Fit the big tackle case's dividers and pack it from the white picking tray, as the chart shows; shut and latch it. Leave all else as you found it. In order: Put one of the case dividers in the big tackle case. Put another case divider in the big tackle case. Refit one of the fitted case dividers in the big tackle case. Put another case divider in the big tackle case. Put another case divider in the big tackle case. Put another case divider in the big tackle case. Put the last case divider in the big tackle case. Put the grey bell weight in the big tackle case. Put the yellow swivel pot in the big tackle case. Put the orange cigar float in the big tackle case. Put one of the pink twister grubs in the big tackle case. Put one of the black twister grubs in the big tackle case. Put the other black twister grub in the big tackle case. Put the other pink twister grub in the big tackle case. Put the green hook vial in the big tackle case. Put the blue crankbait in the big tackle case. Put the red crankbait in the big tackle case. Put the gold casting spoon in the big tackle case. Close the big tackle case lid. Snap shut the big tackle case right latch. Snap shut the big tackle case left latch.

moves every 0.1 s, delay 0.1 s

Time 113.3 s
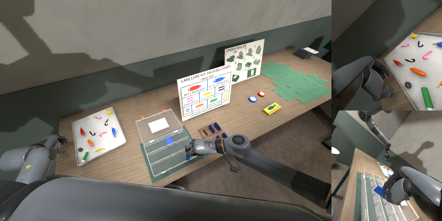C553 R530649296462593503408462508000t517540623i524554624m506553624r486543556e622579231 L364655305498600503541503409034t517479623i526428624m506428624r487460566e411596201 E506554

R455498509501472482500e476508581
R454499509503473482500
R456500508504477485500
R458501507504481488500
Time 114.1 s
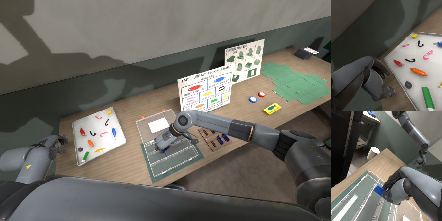C553 R499652302497600497410496457000t517540623i524554624m506553624r486543556e598586281 L365656305499600503541503409034t517479623i526428624m506428624r487460566e412596201 E506554

R500509500
R500507499501500500500
hold
R500501500
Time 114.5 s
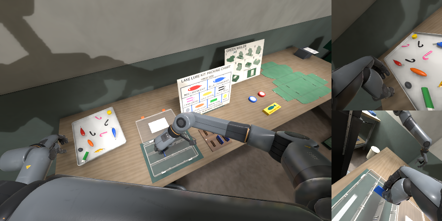C553 R498655302497600498410497457000t517540623i524554624m506553624r486543556e596588281 L364656305498600503541503409034t517479623i526428624m506428624r487460566e411596201 E506554

hold
hold
R499506502498498499500
R497510504497496498500
R497509503498496498500
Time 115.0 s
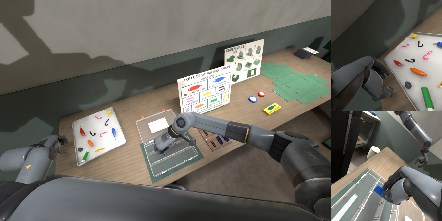C553 R498656302498600497410497456000t517540623i524554624m506553624r486543556e595588282 L364656305498600503541503409034t517479623i526428624m506428624r487460566e411596201 E506554

R498506502
R500506500
R501507499
R501508499
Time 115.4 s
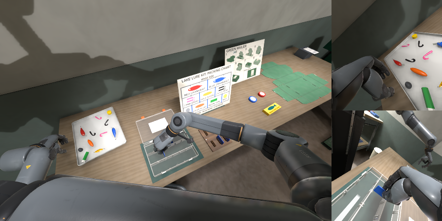C553 R497660303500600495412497453000t517540623i524554624m506553624r486543556e592589283 L364656305499600503541503409034t517479623i526428624m506428624r487460566e411596201 E506554

R500508500
R500506501
hold
hold
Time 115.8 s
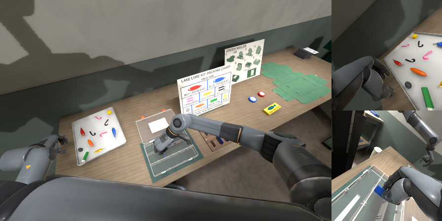C553 R497663303500600495412497453000t517540623i524554624m506553624r486543556e591591282 L364656305499600503541503409034t517479623i526428624m506428624r487460566e411596201 E506554

hold
R500506500
R500513500i499491496
R499515500
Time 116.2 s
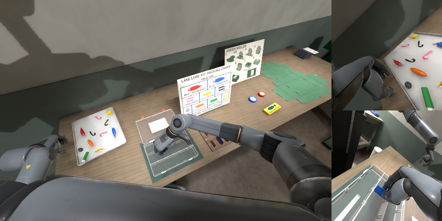C553 R497664303500600495412497453000t517540623i524554624m506553624r486543556e591591282 L364656305499600503541503409034t517479623i526428624m506428624r487460566e411596201 E506554

R499513500
R500510500
R499507500t501508497i500494498m500496498
Rt500503499i500498499m500499499
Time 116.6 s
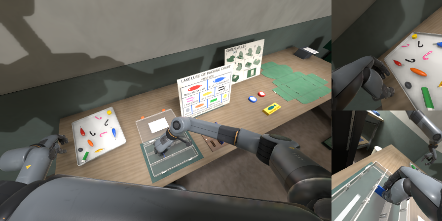C553 R497669303499600495412497453000t517540623i524553624m506553623r486543556e589593281 L364656305498600503541503409034t517479623i526428624m506428624r487460566e411596201 E506554

R500504500t500500499i500501500m500501500
Rt500499500i500502500m500502501
Rt500499500i500503500m500503501
Rt500498500i500503500m500503500
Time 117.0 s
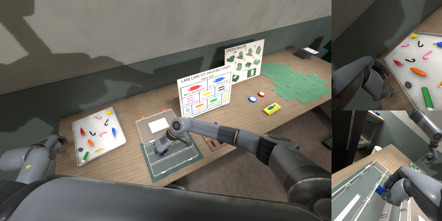C553 R497670303500600495412497453000t517538623i524555624m506553623r486543556e589594281 L364656305499600503541503409034t517479623i526428624m506428624r487460566e411596201 E506554

Rt500496500i501505500m500506500r500499502
Rt500495500i500505500m500506500r500499505
R500498500t500496501i500504501m500505501r500498506
R500492500r500498506
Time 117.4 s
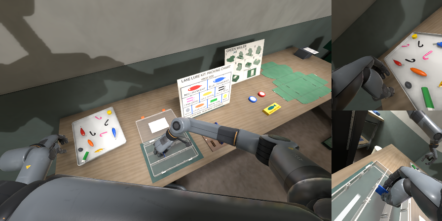C553 R497670303500600495412497453009t517534623i525559624m506559624r487542559e589594281 L364656305499600503541503409034t517479623i526428624m506428624r487460566e411596201 E506554

R501483500r500499505
R500472500
R500467500r500500502
R500477500
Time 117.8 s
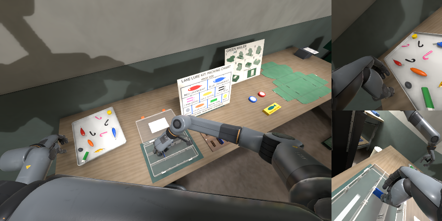C553 R497663303500600496412497453013t517531624i525562625m506562624r487540565e591591282 L364656305499600503541503409034t517479623i526428624m506428624r487460566e411596201 E506554

R501492500r500500501
hold
R500500500
hold
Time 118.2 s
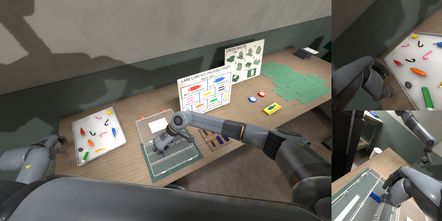C553 R497657303500600495412497453013t517531624i525562625m506562624r487540567e593588283 L364656305499600503541503409034t517479623i526428624m506428624r487460566e411596201 E506554

R499499500
R497497500500500503500
R493493500500499506500e502500499
R490489500500499509500e502499500
R487485501500499512500e503499499
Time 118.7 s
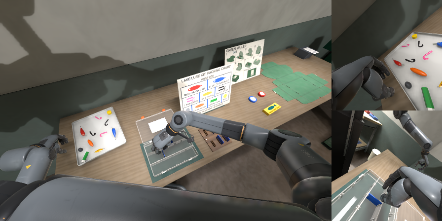C553 R495655303494600495412492452013t517531624i525562625m506562624r487540567e593588283 L364656305499600503541503409034t517479623i526428624m506428624r487460566e411596201 E506554

R485482503500500515500e504499497
R484478505501501517500e505499496
R483475508503502519500e506499496
R482472513504504521500e506500496
